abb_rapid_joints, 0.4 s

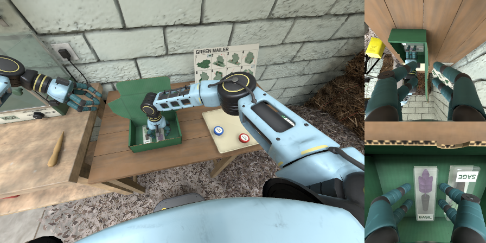R joints 87 1 -113 70 95 -67 -23, 479 35 24, 0 0 -100, -2 100 0, 52, tips 19 -34 130, 19 34 131, -19 35 131, -19 -34 131. L joints 74 55 -65 69 121 -87 -166, 554 261 231, 2 -71 -70, 100 3 0, 30, tips 18 23 131, 19 -23 131, -19 -23 131, -19 23 131. Torso joints 701. Base. Head -12 54. Camera 126 -13 591, 57 -12 -81, -21 -98 0
T_ROB_R: MoveAbsJ [86.7,1.3,-113.1,69.6,94.8,-67.1,-23.0], vmax, fine, tool0;
T_ROB_R: g_MoveTo 52.4;
T_ROB_R: Set_thumb [18.7,-34.1,130.3];
T_ROB_R: Set_index [18.6,34.5,130.9];
T_ROB_R: Set_middle [-18.6,34.6,130.5];
T_ROB_R: Set_ring [-18.6,-34.1,130.7];
T_ROB_L: MoveAbsJ [74.3,54.9,-64.7,68.7,121.0,-87.0,-165.8], vmax, fine, tool0;
T_ROB_L: g_MoveTo 29.9;
T_ROB_L: Set_thumb [18.5,23.0,131.4];
T_ROB_L: Set_index [18.6,-23.1,131.1];
T_ROB_L: Set_middle [-18.6,-23.0,130.8];
T_ROB_L: Set_ring [-18.6,22.9,131.4];
Set_torso [700.5];
Set_base [0.0,0.0,0.0];
Set_head [-12.0,54.0];

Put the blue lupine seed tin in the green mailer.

T_ROB_R: MoveAbsJ [91.2,3.6,-110.1,73.9,96.7,-71.0,-22.0], vmax, fine, tool0;
T_ROB_R: g_MoveTo 54.8;
T_ROB_R: Set_thumb [18.7,-35.7,131.0];
T_ROB_R: Set_index [18.6,36.5,130.9];
T_ROB_R: Set_middle [-18.6,36.5,131.2];
T_ROB_R: Set_ring [-18.6,-36.5,130.7];
T_ROB_L: MoveAbsJ [74.3,55.0,-64.7,68.8,121.0,-86.9,-165.7], vmax, fine, tool0;
T_ROB_L: g_MoveTo 30.0;
T_ROB_L: Set_index [18.6,-22.7,131.4];
T_ROB_L: Set_middle [-18.6,-23.1,130.7];
